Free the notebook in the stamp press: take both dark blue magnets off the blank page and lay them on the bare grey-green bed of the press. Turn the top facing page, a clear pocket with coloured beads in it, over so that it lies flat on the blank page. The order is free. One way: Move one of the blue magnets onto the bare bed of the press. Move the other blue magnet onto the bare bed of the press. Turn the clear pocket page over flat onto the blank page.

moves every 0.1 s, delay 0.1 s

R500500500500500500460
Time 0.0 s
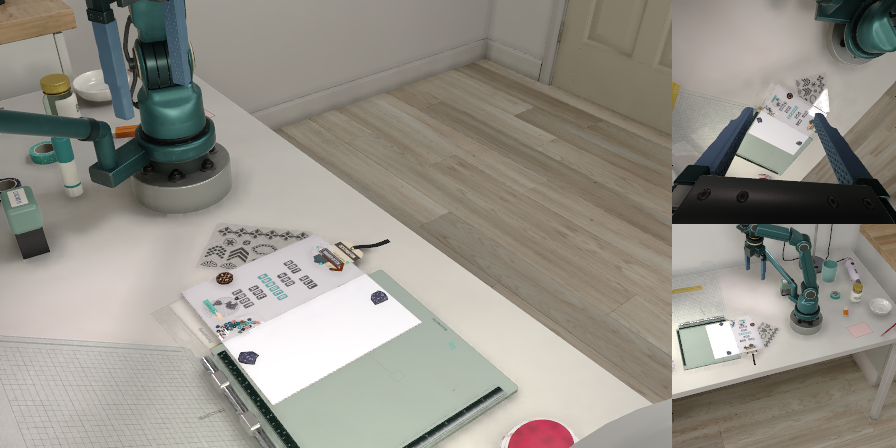C536 R453577410500600500545500589080

R502503498500502500460
R504509494499506500460
R509517488499513500481
R512524482498519499500
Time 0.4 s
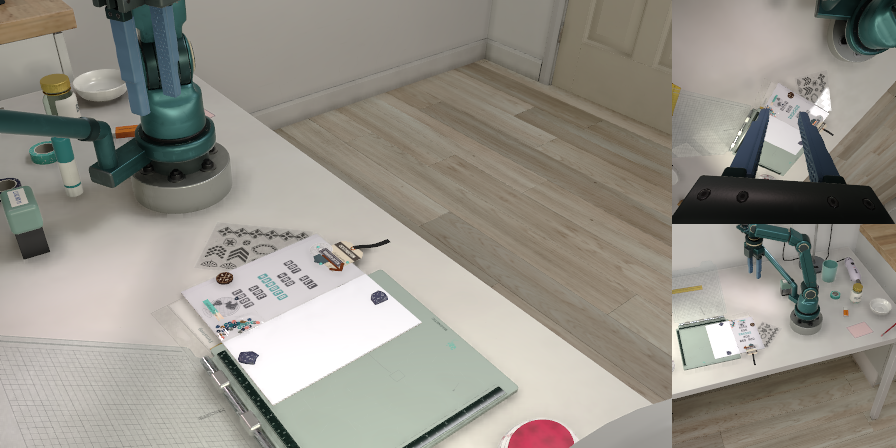C536 R455581408500600499553501585028

R515529477498523499500
R516532476498524499500
R517532475497524499500
R517533476497525499500
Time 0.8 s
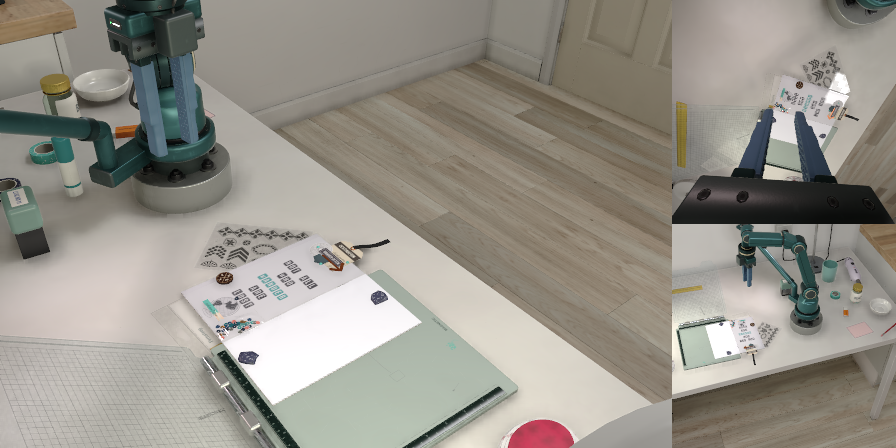C536 R461591400500600497574502567028

R516533476497525499500
R516533476497525499500
R516534477497525499500
R516534477497525499500
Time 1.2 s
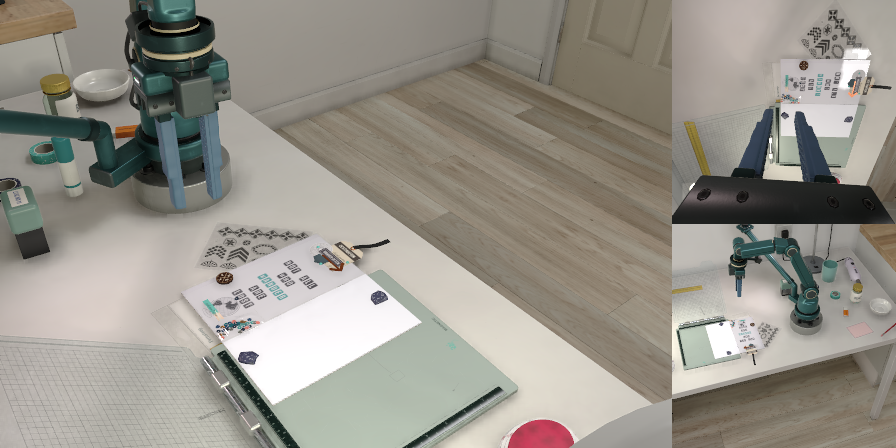C536 R466603392500600494591503542028

R515535478497525499500
R514535479497525499500
R514536479497525499500
R514536480497525499500
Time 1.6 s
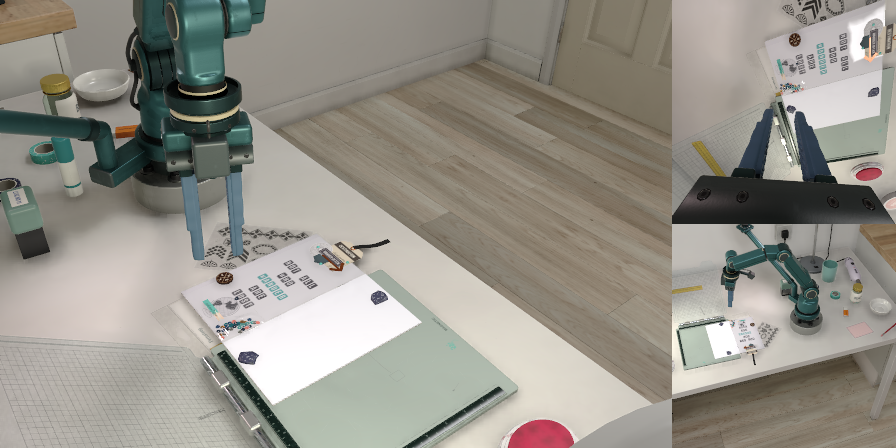C536 R471613386498600491598503517028

R513537481497525499500
R512537482497524499500
R511533484498522499500
R509528487498518499500
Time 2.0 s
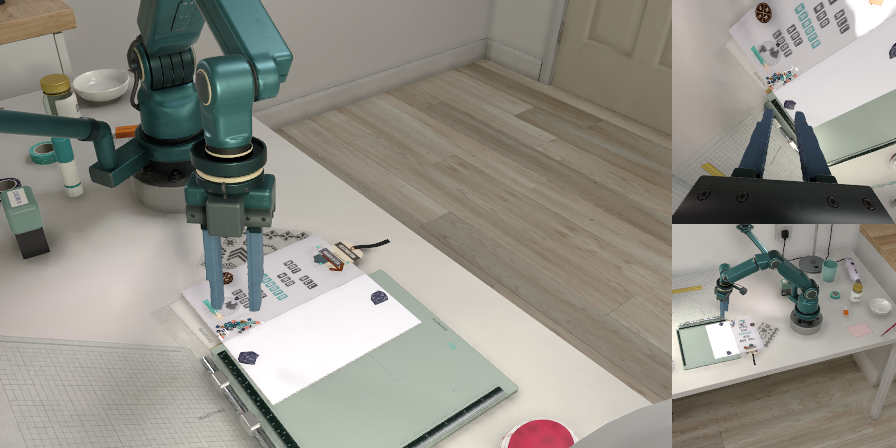C536 R475627379496599489599502486028

R506518491498512499500
R503510495
hold
R501501499500501500500
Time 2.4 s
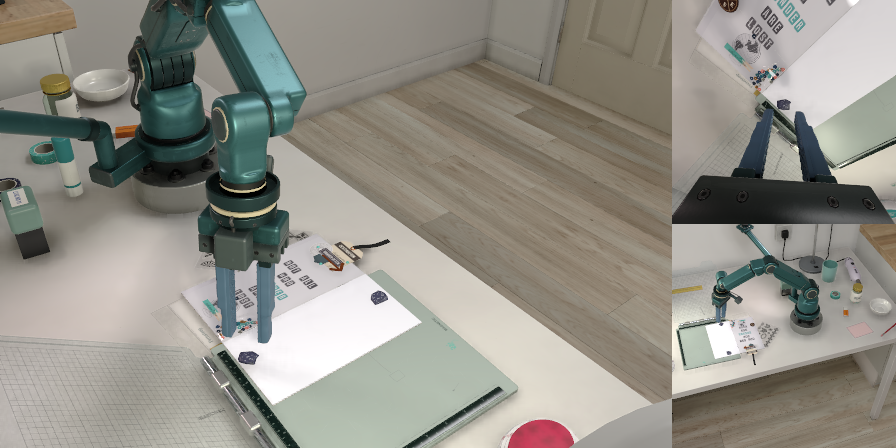C536 R477631377496599488598501479028

R500500500
hold
R499501500
R499507499
R499514498
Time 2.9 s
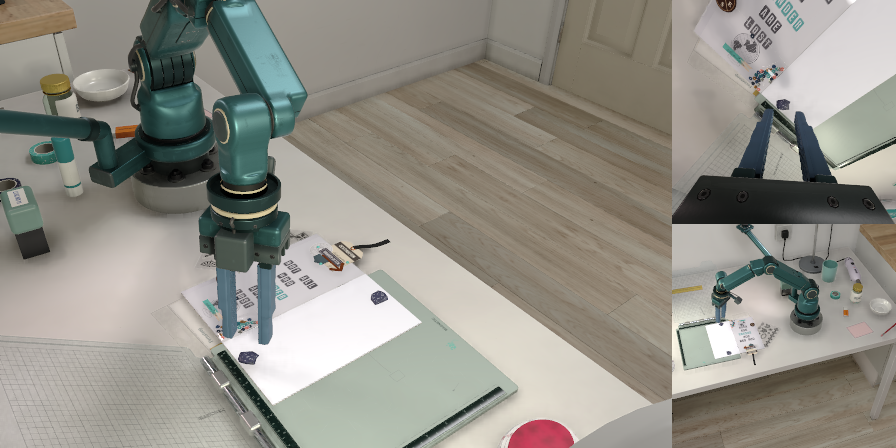C536 R477631377496599488598502478028

R499519498
R499520497
R499516498
R499511499
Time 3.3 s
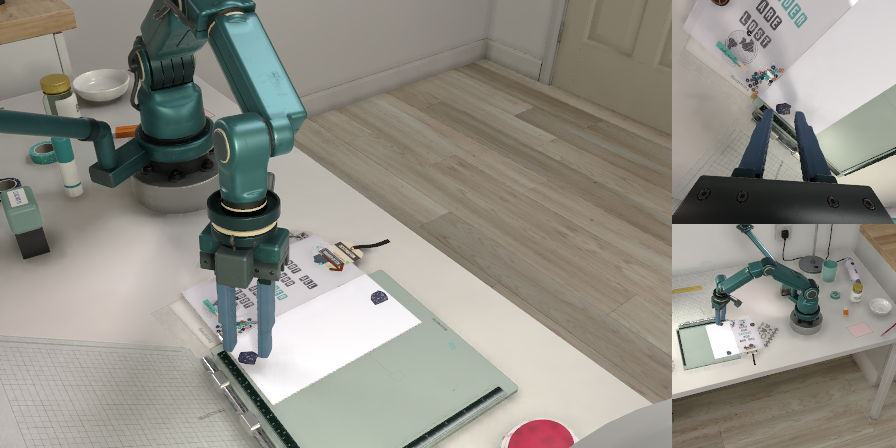C536 R476637376496599489598502478028

R500506500
hold
hold
R500501500500500500492
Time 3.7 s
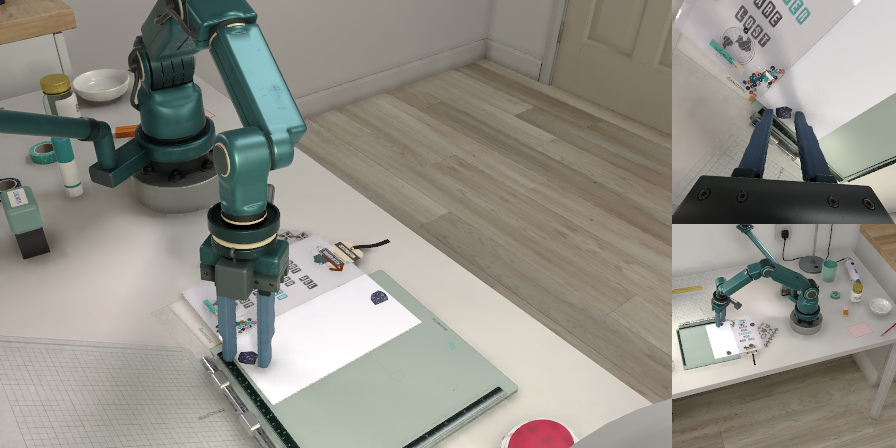C536 R476639376496599488598502478028

R500500500
hold
R500500500500500499492
hold
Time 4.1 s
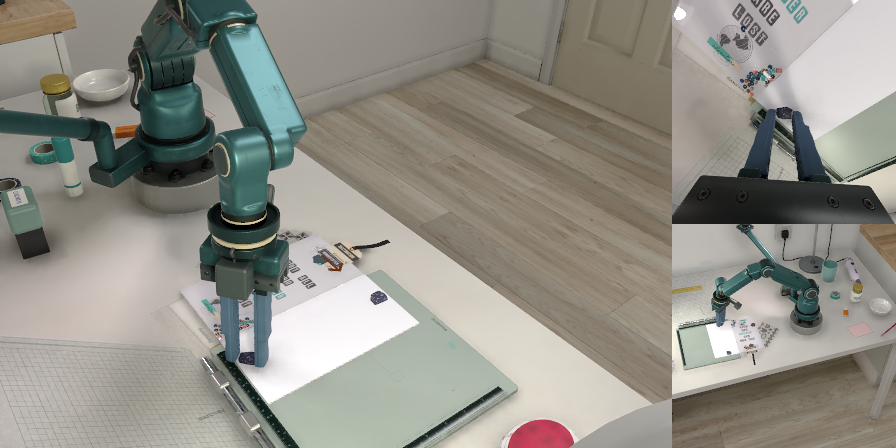C536 R476639376496599488598502478020

R500500500500500500492
hold
hold
hold
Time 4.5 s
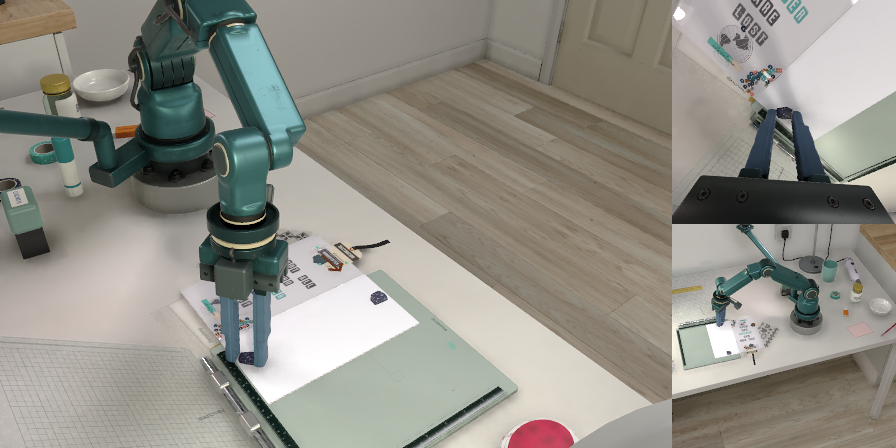C536 R476639376496599488598502478020

hold
R501495499
R504489497500498500500
R510487492498493499500
R517488486496487499500
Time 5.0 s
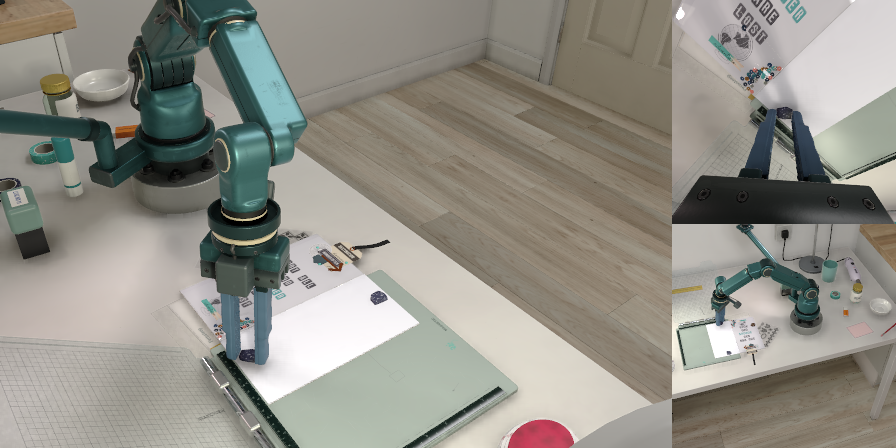C536 R477636375496599488598501480020

R523491481495482499500
R526493477494480499500
R528497476494479499500
R529501475494479499500
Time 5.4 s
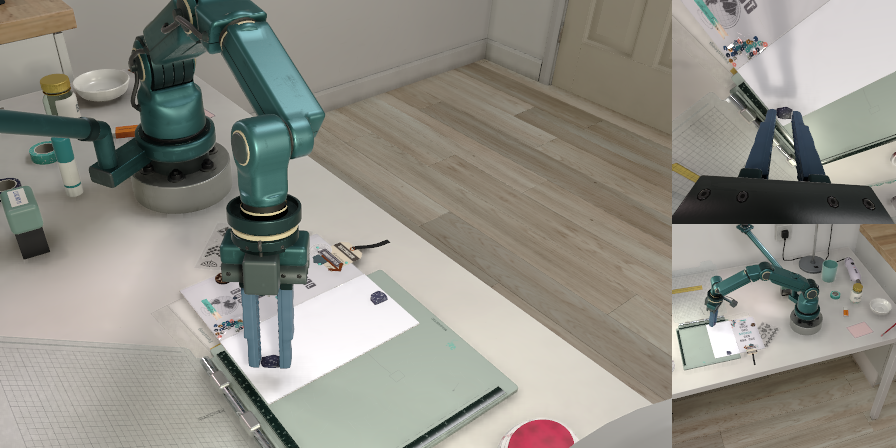C536 R487633368501598481600500505020

R528505476494479499500
R526507478495480499500
R520508483495484499500
R514509488497489500500
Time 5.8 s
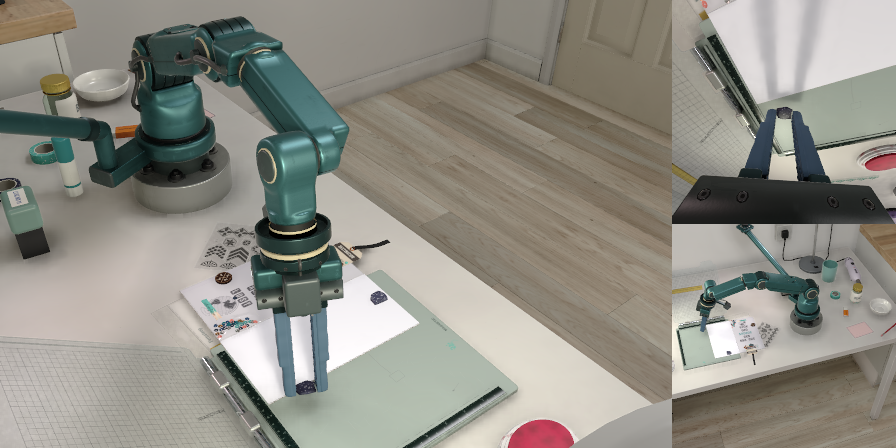C536 R495635362506597477597500525020

R508509493
R504509497499498500500
R501507499
hold
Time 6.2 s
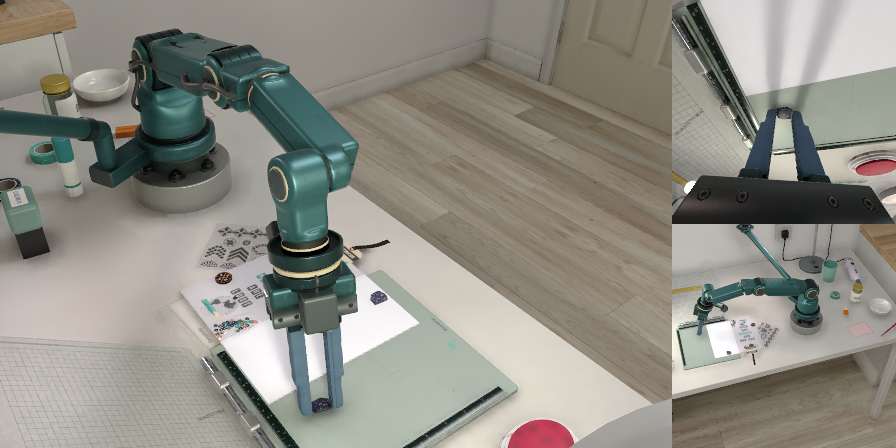C536 R497639360508597475595500530020

hold
hold
R500501500500500500510
R500501500500500500509
hold
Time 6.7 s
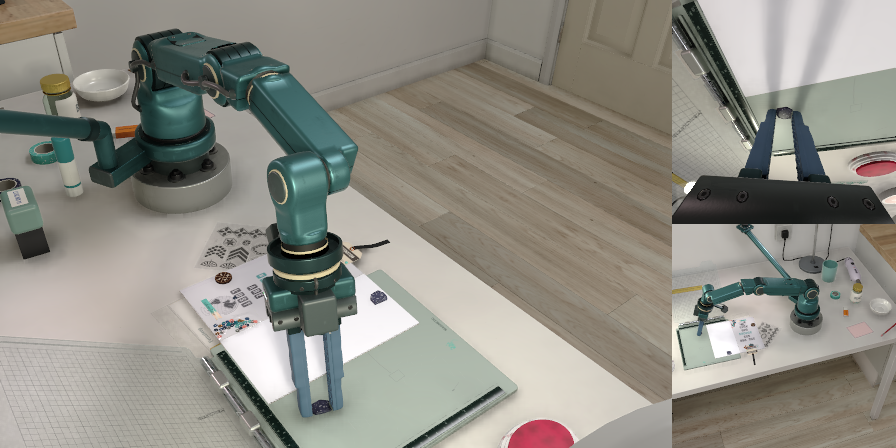C536 R497639360508597475595500530030

hold
R501499500
R501493502
R502487506
R507484518502498501497
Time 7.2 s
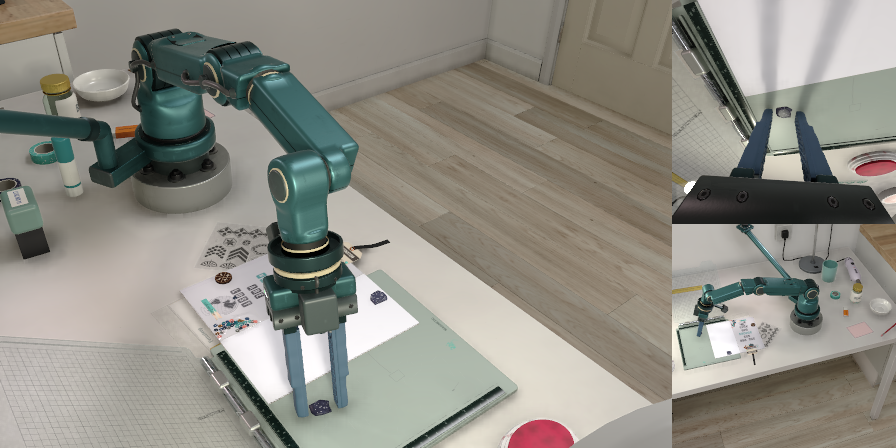C536 R497636361508597475595500530029

R514484532503496501497
R521486545504494502500
R524488554505493502500
R526491558506492502500
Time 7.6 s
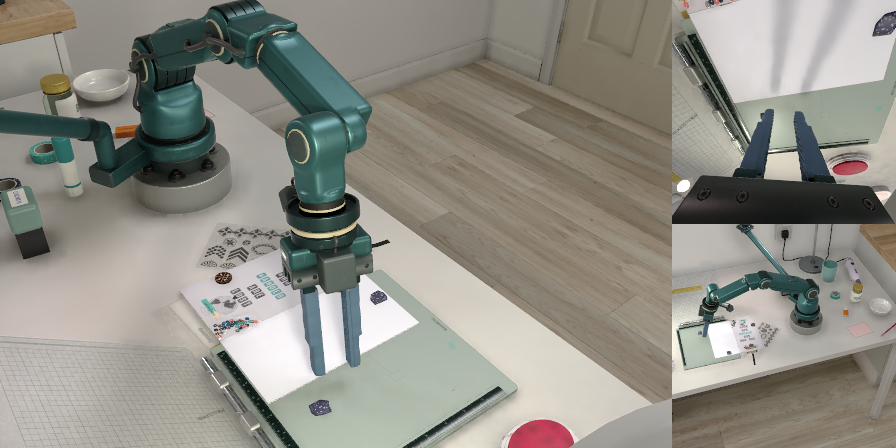C536 R502632374507598479594501535026

R526494560506492502500
R525497558506492502500
R523499554506492502500
R519501543505494501500
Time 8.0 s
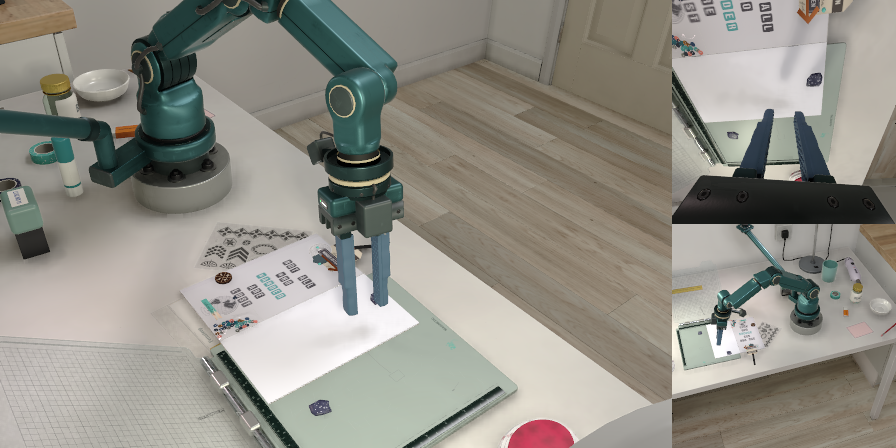C536 R511630393506599486590501544026

R514501531504496501500
R508501518
hold
hold
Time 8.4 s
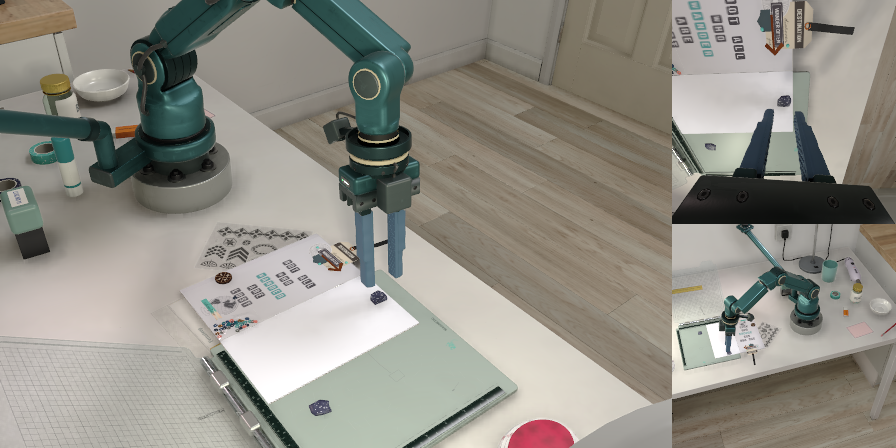C536 R514631402506599489588500547026

hold
hold
R500507498
R500513497
R500519496
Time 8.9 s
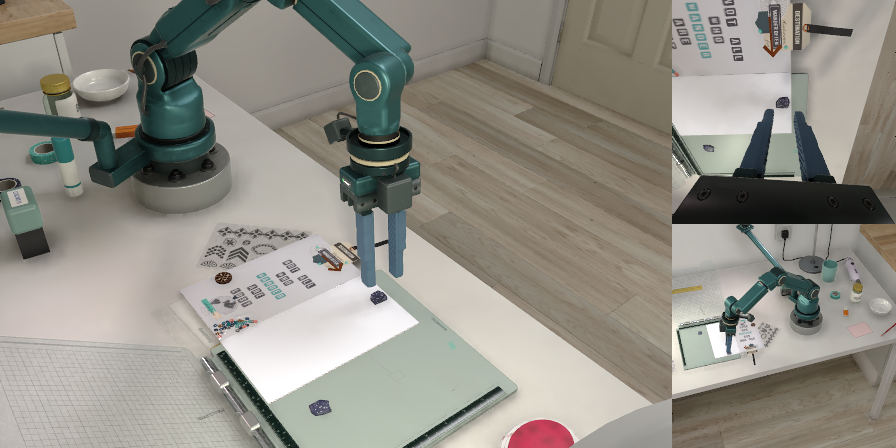C536 R514633401506599489588500547026

R501520496
R501517497
R501512498
R500507499
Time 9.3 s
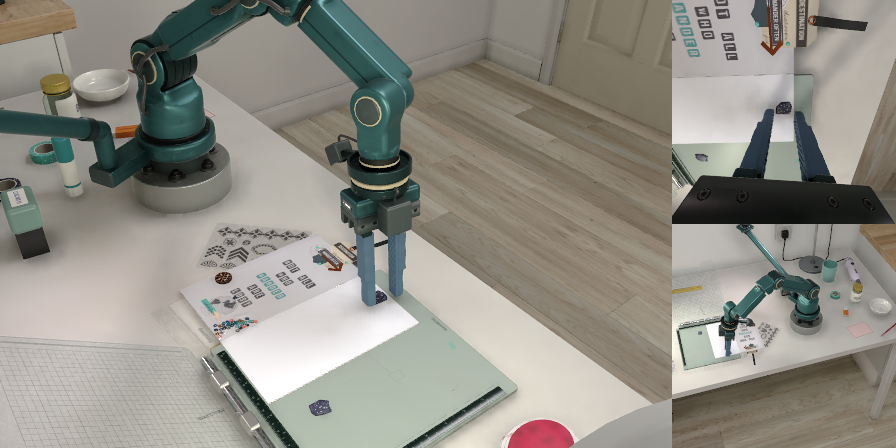C536 R514638400506599489588500547026

hold
hold
hold
R500501500500500500492
R500500500
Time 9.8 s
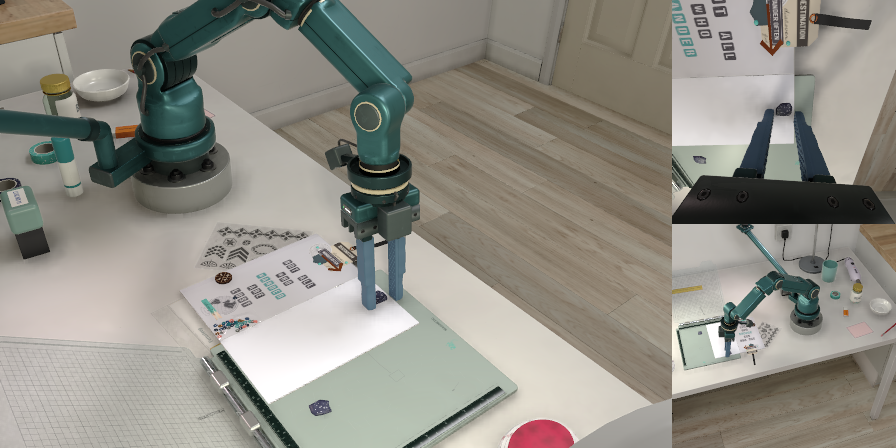C536 R514639400506599489588500547020

R500500500500500500492
hold
R500500500500500500492
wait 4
R500495499
R501490496
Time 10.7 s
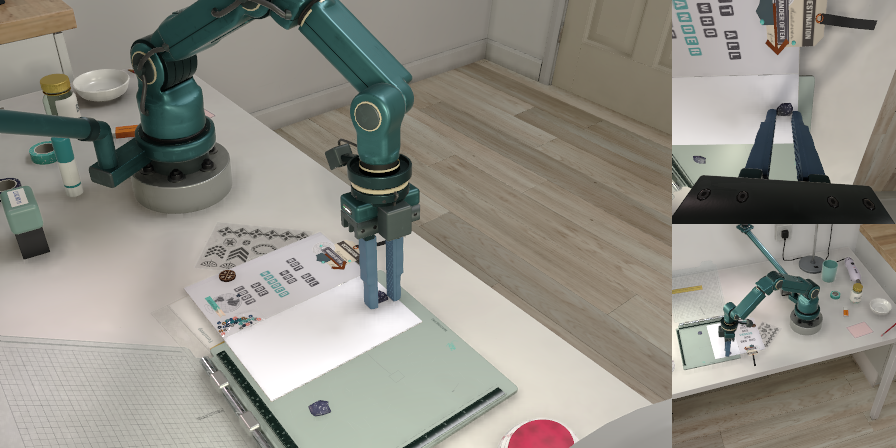C536 R514639400506599489588500547020

R505486487498497499500
R509487476496495498500
R513491465494492496500
R515495459493491496500
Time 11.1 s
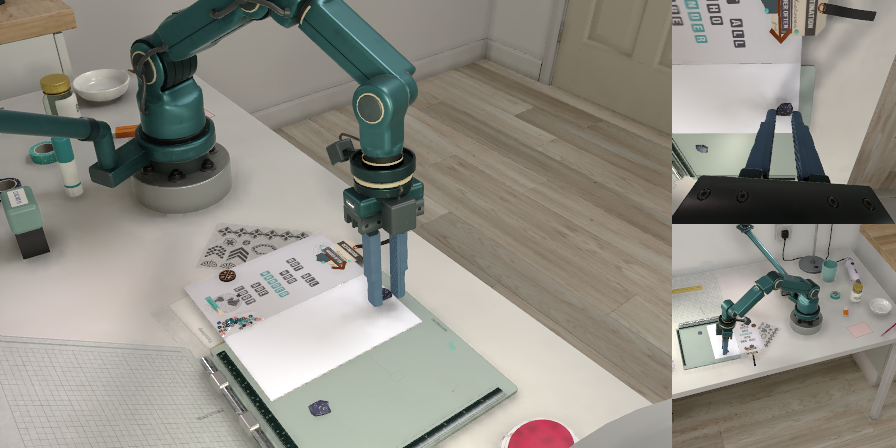C536 R517634394508599487586500551020

R516500458493490496500
R515505461493491496500
R512508470495493497500
R508509480496496497500
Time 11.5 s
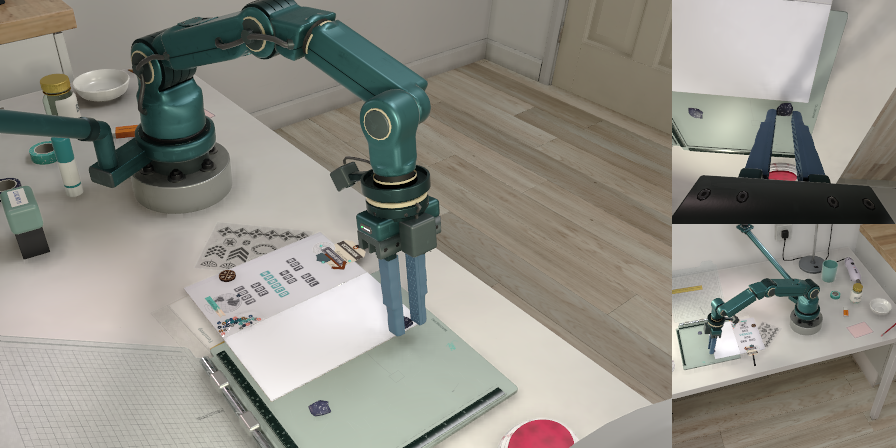C536 R522635381514597481580500560020

R504510490
R502510496
hold
hold
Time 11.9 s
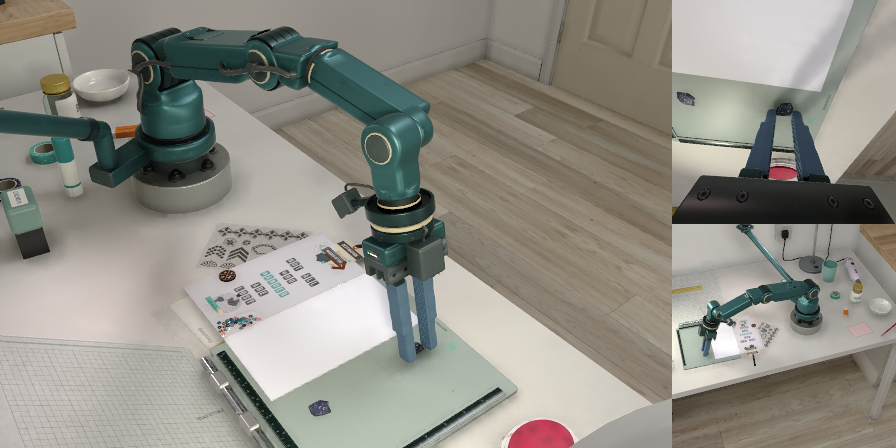C536 R523638378516597479579500561020

R500501500
hold
hold
R500501500500500500510
R500501500500500500509
